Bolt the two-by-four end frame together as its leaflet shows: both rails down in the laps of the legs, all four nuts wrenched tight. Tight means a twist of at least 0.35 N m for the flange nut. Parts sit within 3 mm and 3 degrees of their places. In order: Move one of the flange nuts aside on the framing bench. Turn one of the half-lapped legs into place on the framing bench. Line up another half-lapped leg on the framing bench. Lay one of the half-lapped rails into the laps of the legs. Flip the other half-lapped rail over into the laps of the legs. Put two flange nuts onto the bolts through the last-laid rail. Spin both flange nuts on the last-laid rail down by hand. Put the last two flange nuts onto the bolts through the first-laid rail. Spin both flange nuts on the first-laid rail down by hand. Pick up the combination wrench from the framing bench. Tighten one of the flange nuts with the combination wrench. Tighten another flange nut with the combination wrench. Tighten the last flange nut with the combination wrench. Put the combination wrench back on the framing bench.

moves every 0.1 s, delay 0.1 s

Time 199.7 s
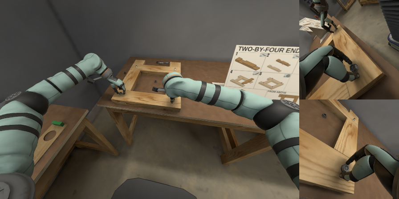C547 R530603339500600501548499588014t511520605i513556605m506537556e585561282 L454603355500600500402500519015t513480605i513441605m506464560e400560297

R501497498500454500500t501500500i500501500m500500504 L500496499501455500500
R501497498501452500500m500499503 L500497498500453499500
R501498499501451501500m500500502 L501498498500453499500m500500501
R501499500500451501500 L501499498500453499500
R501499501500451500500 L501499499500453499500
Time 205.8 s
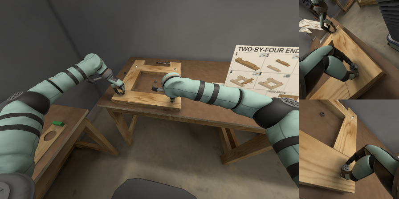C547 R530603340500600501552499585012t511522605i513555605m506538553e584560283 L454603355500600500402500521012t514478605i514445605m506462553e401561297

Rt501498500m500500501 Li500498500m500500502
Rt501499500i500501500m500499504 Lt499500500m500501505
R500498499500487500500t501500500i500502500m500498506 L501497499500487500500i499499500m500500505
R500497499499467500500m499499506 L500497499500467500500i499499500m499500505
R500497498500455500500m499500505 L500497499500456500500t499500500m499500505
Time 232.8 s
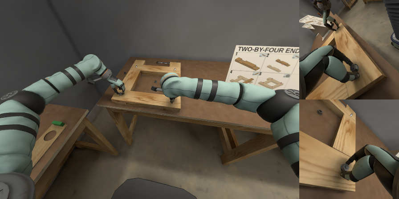C547 R530604339500600500556500583010t511523604i513555604m506537556e583553284 L454603356501600500401501514014t514482604i513446606m505464558e399559296

Lt499498500i499494499m500499503
R501499499500495500500 L501498499500496501500i500501500m500500503
R501499499500477500500 L500499499500479501500i500503501m500500502
R500498499500459500500 L500499498500462500500t499498500
R501498499500451501500 L500498498501455500500i500502500
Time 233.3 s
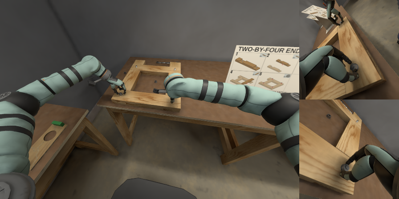C547 R530604339500600500542500591011t513522604i513555604m506537556e587555282 L454604356500600500400500500016t512481604i513440605m505464562e396558294

R501499500501449501500m500500501 L500499499501453500500t500496499i500503499
R501499500501449500500t500499500i500501500m500500502 L501499499500454499500t501500500i500501500
R502498500500450500500i500502501m500499503 L501499498500454499500t500501500
R501498500500450501500i500502501m500499503 L501499498500454499500
R500499500500449502500t500499501i500502501m500499503 L501499499500454499500
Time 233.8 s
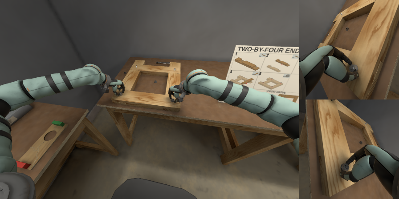C547 R530604340501600500451501587012t513522604i513556605m506537558e600561275 L453604356499600500437499423013t513479604i513442605m505463562e387549287

R500499501500450501500m500500502 L501499500500454500500
R500499500500450501500i499501500 L500500500500453500500i499499500
R500500499500450501500m500501501 L500501499500453500500
R499501499501455500500 L500501499500458501500
R499501499501473500500 L499501499500475502500
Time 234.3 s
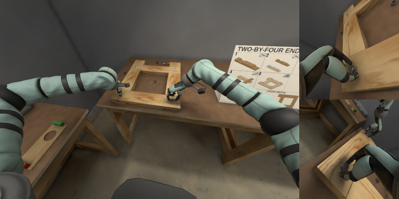C547 R529604340499600500400499501014t513521605i512558605m506536561e591566279 L453604356501600501528500404014t513480604i513442605m505463562e393549293

R500501499500491500500
Li500498501
Rt497499500 L501501499499500500500
R500501499500497499500 Lt500500501
R500501500500481499500
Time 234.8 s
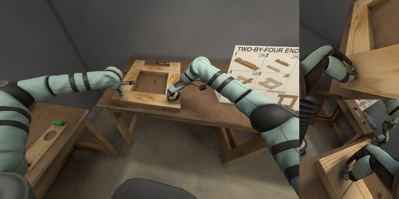C547 R529604340499600501401499484014t514521605i512558605m506537561e585565282 L453604356500600501541501409015t513480604i513442606m505463562e398549297

R500501500500470499500
R500501500500480499500i501500500 L500502499499500500500i500499500
L500502499
R501501499500499499500t497499500
Rt497499499 Lt500499499
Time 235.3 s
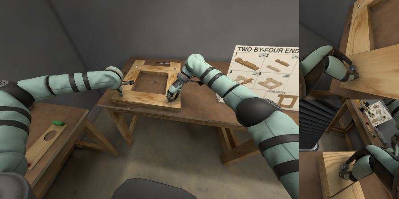C547 R529604340499600500410499456014t513521605i513558605m506537561e575562286 L453604356500600501541501409015t513480605i513441606m505463562e398549297

hold
Rt499503500i500496500m499500501 Lt500495500i500505500
Rt501504501i499495500 Li500506500
Rm500500501 Li500506500
Rt501504500i500494500 Lt500501500i501508500
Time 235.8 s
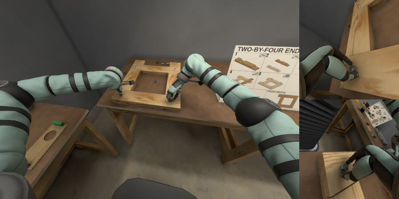C547 R529604340499600500411499455011t511523605i513556606m505537562e575562286 L453603356500600501541501409011t513477605i513444606m505463562e398549297

Rt502506500i501494500 Li501508499
R501501499t501506500i501494500 Li501508499
Rt501503499i501496499 Li501509499
Rt501507498i501492497m500500499 L501502498t500496499i500504499
Rm500500497 Lt500491498i501507497m500500499
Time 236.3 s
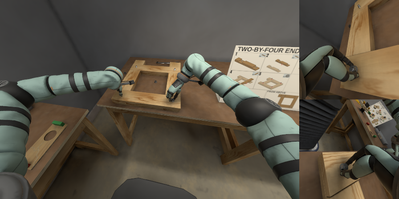C547 R529603340499600500411499455007t512525605i513552606m505537562e575562286 L453603356500600502542502409010t513479605i513449606m505463562e398549297

Rt501509498i501491498 Lt501491498i502508497m500500497
R502501499500504499500m500500497 L501502498499503500500t501491498i502509497
R502501499500516499500m500500497 L501502498499514500500m500500497
R502501499500527500500 L501502498499524500500t500493499m500500497
R502501499500532500500 L501502498499528500500e486499488
R502502500500533500500 L501502498499529500500
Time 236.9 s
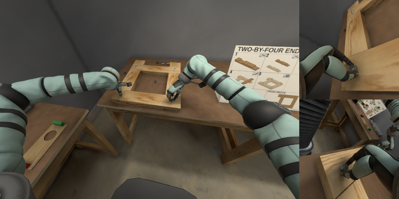C547 R529603340500600500405500470006t511525605i513551606m506537558e582564283 L453604356500600501528501404007t514476604i514450606m505463559e395550294

R502502500500533500500 L500502499500530500500
R502502499500533500500 L500502499500530500500
R502502499500533500500 L500502499500529500500t500492498i501510497m500500499
R502502500500533500500 L500502499499529500500
R502502499500534500500 L500502499500530500500
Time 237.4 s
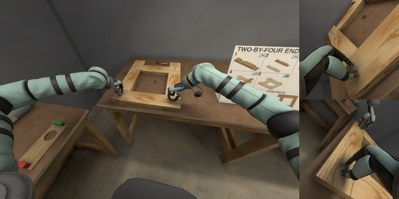C547 R529604340500600500407500536006t510525605i513550606m506537557e596565277 L453604356500600501469501405006t514476605i514450606m505463557e388548288

R501502499500534500500t504509498i501492497m500500499 L499502500500529500500
R501502499500533500500t504510497i501491496 L499502500500529500500t499491497i502512496m500500499
R501502499500532500500t504511497i501490496m500500498 L499502500500529500500t498490497i502513496m500500498
R501502499500533500500t504512496i502488496m500500498 L499502500500529500500t498488497i502513495
R500501499501534500500 L499502500500529500500
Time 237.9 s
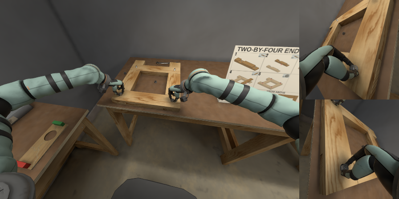C547 R529604341499600500446500584005t511526604i513551605m506537556e600561275 L453604356500600501424500436006t515476604i513451606m505463555e387550287

R500501499501533500500t504513496m500500498 L499502500500529500500t498489497m500499498
R500501499500533500500 L499502500500529500500
R500501499500533500500 L499502500500530500500
R499501499500533499500 L499502500500530501500
R499501499500533499500e475489513 L499502501500530501500
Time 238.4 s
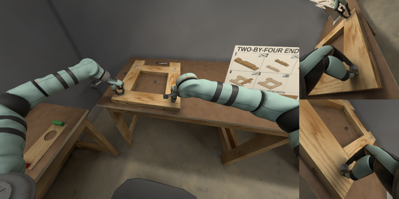C547 R530604340499600500499500600005t511526604i513550605m506537554e594557279 L453604356500600501402500480006t515475604i513450606m505462553e393556293

R499501499500530500500 L499502501500527500500
R499501499501518500500 L499502500500516500500
hold
Rt506513497m500501499 Lt496490497
R499501500500501500500
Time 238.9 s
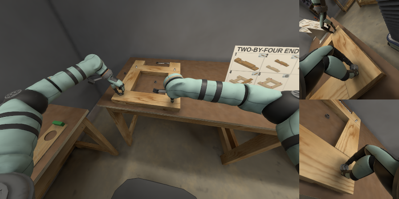C547 R530604340500600501544499590005t510526604i513550605m506537554e586553284 L453604356500600500402500521006t515475604i513450606m505462553e400559298

hold
hold
R500499500500500500500 L500499500500500500500
hold
hold
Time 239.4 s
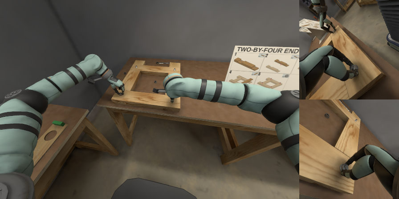C547 R530604340500600500544500590006t512526605i513550605m506538553e586553284 L453604356500600500402500521006t514475604i513450606m505462553e400559298

hold
R500499499500500500500 L500499499500500500500
hold
hold
hold
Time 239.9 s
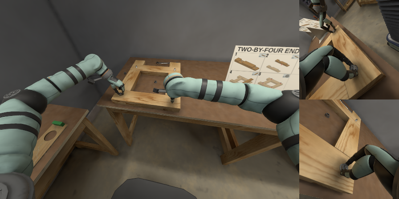C547 R530604340500600499544500590006t512526605i513550605m506538553e586553283 L453604355499600500402499521006t513475604i513450606m505462553e400558298

R500499499 L500499499500500500500
hold
hold
hold
hold
Rt502507498i501494498 Lt499495499i501507498
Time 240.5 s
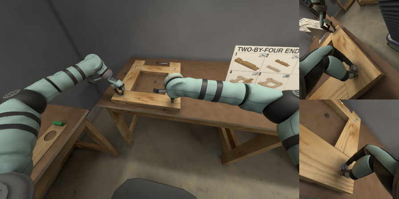C547 R530604340500600500544500590007t512525605i513551606m506538553e586553283 L453604355499600500402499520007t513476605i513450606m505462553e400558298

Rt500499500i500499500 Lt501500500i500501500
Ri500501500 Lt500501500i500499500
Rt500499500i500502500 Lt500501500i500498500
Rt501498500i500502500 Lt500502500i500498500
Rt501497500i500503500 Lt500503500i500497500
Rt501494500i500507500m500498503 Lt500505500i500492500m500501503
Rt500497499i500508499m500499503 Lt500503500i500492499
Ri500507499m500499507 Lt500501500i499492499m500501506
Lt500499500m500500505
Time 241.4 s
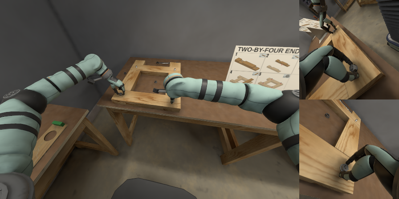C547 R530604340500600500544500590015t513519605i513557605m506537555e586553283 L453604355499600500402499521015t513481605i513443605m505463555e400558297

R501498499501490500500t500501500i500499500m499500505 L501498499501490499500i499498500m500500505
R500499499501470501500m499500503 L500499500501471499500i500502501m500500504
R499499499500457501500 L499499500500457500500
R501499499500453500500 L500499499500453500500i500503500
R501499500501453500500t500503500i500499500 L500500499500452499500i500502500
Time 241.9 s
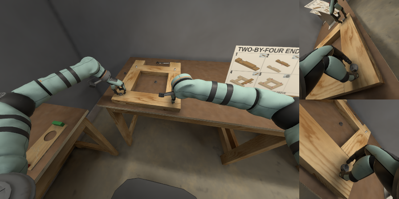C547 R530604340500600500507500600015t513520604i513559605m505536562e594557279 L453604356499600500402499482015t512480604i513440605m506463562e393556292

R501499501501453501500t500507499i500494499m500500499 L501500499501452499500
R501499501500452501500t500511497i501490498m501500497 L501499499500452499500i500501500
R501499501500453500500t499497501i499501501m500500501 L501500499500453499500
R500498501500453501500t499494501i499504501 L500500499500453500500
R500499500500452501500t499493501i499506501m500500502 L500500499500452500500
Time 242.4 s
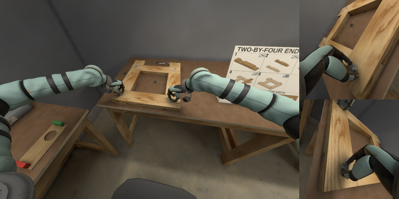C547 R530604340501600500432501573006t514526603i514553604m505536560e600561275 L453604356500600499447499415014t513480605i513442605m506463562e387548287

R499500499500453501500t500497500i500502500 L500500500500451500500i500499500
R499501499500453500500 L500502500500451501500
R499501499500463500500 L501502499500463501500
R500501499500483500500t499500500 L501502499500483501500i499498501
Rt498500500
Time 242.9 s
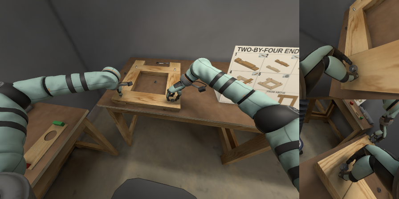C547 R529604340499600500401499489015t515520604i513558605m505536562e586564282 L453604356501600501538500407014t511479604i513443605m506463562e397549296

Rt497500500 Lt503501500
Lt503501500i499498500
R500501500t497500500 Lt501495500i500505500
Rt497500500 Lt500495500
hold
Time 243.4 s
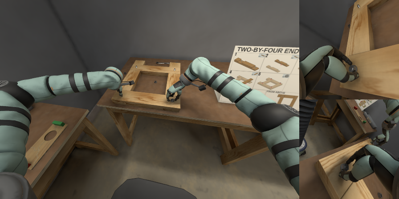C547 R529604340499600500401499485014t514520604i513558605m505536562e585564282 L453604356500600501541501409014t513480604i513443605m506463562e398549297

R500501500500500500500t497500501 Lt500501500i501507500
Lt500501500i501508500
Rt497500500 Li501509499
Li501511499
Rt496499500 Li501511498
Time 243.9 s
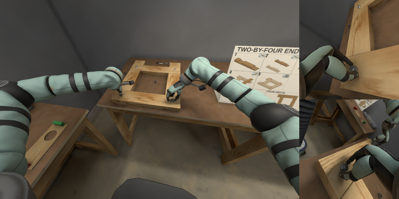C547 R529604340499600500401499485014t513520605i513558605m505536562e585564282 L453604357500600502541502409011t513478605i513446607m506463562e398549297

Lt500498499i501508498
Lt501493499i502510497m500500499
Lt501491498i502510496m500500497
Li502510496
Lm500500497
Lt500492498i502512496m500500497
Rt497500499 Lt500491498i502513496
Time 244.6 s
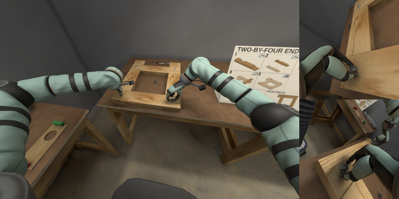C547 R529604340499600500401499485014t513520605i513558605m505536562e585564282 L453604356500600502541502409007t513476604i513451606m506463559e398549297

Lt500489498i502514496m500500497
Rt497500499 Lt500488497i502515495
hold
Lt501488497m500500498
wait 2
Rt499499501 Lm500499498
hold
R501501499t500499501
hold
